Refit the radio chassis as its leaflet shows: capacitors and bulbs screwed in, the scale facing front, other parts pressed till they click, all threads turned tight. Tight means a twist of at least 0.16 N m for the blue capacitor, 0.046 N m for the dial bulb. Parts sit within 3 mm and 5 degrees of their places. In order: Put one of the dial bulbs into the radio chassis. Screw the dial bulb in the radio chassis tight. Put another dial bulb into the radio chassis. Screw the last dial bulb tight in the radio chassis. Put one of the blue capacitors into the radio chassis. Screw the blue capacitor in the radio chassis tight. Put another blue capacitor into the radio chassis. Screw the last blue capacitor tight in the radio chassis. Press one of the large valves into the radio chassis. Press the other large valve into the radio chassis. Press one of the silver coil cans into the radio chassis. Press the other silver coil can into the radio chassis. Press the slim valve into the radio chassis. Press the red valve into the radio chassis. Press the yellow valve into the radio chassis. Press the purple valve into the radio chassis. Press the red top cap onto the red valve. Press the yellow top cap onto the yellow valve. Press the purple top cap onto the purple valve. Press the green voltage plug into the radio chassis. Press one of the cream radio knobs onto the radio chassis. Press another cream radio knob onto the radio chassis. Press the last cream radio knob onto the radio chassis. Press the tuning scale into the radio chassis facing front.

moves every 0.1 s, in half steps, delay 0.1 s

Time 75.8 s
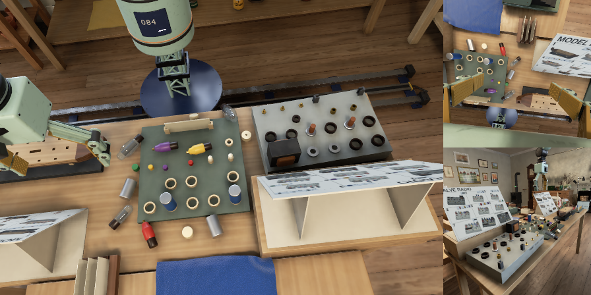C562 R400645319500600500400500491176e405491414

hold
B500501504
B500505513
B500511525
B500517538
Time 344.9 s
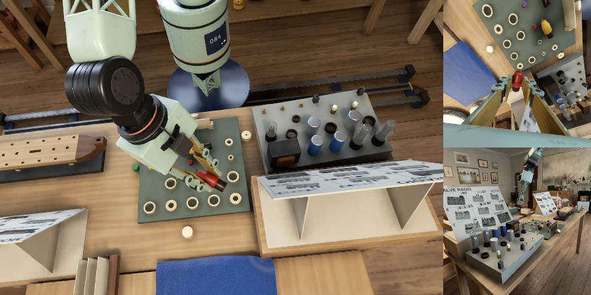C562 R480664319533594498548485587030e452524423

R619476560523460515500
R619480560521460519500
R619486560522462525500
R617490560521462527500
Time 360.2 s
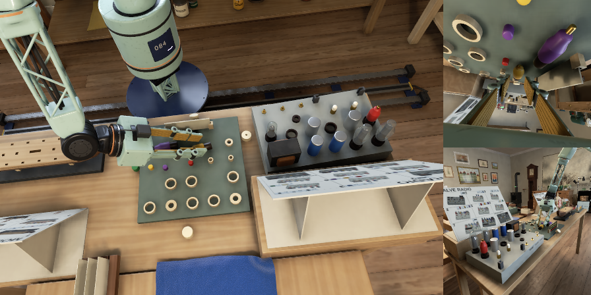C562 R461706363578557524471500596044e395551393

R500514500
R500506502
hold
hold
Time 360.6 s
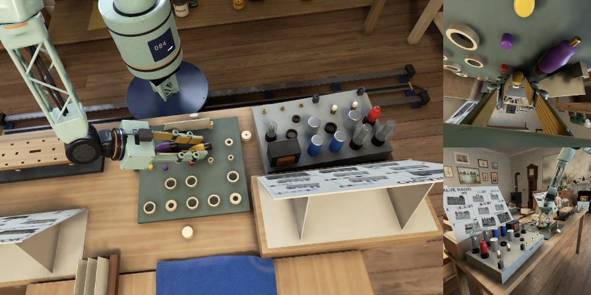C562 R461710363578557524470500595044e395554390

R500500500500500500460
R500500500500500500460
R500500500500500500460
R500500500500500500470
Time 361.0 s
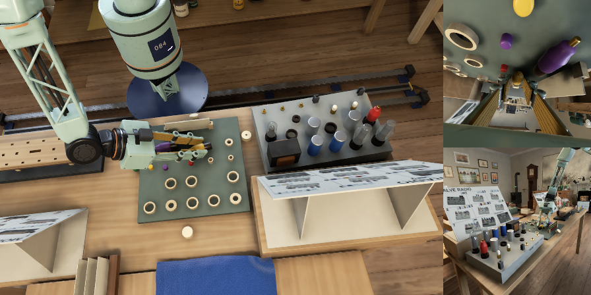C562 R462710363578557524470500596030e395554390

hold
hold
R500488500
R500474500
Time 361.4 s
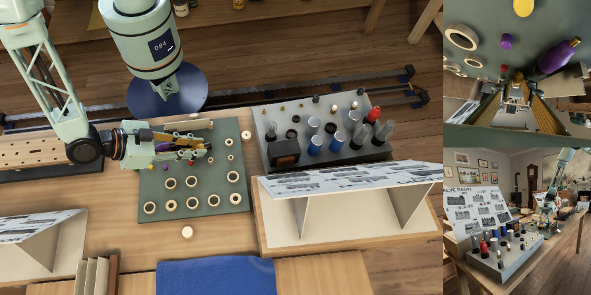C562 R462710363578557524470500596029e395554390

R504454499496498501500
R512434498492494499500
R528412496482482499500
R547404490469472497500
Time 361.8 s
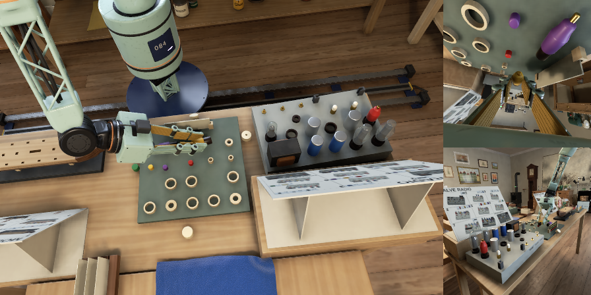C562 R463701363578558524469503595029e396546396

R563410490459462494500
R571422491452458493500
R576436492450456492500
R576446494450456492500
